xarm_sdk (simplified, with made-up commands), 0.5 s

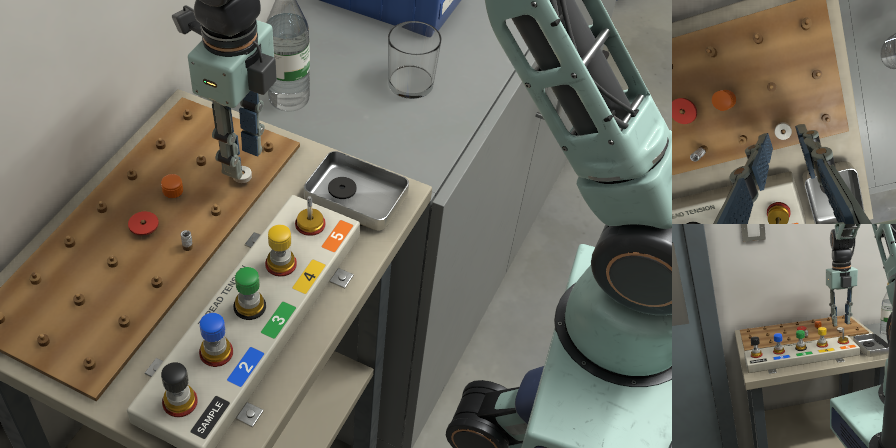R 538 -114 62, 0 0 -100, -13 -99 1, 36. Camera 115 690 961, 22 -62 -76, -94 -35 1
arm.set_servo_cartesian([537.8, -113.9, 62.1, 179.7, 0.2, -7.5])
arm.set_gripper_position(222)

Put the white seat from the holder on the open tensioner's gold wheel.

arm.set_servo_cartesian([537.7, -113.9, 54.6, 179.6, -0.1, -7.5])
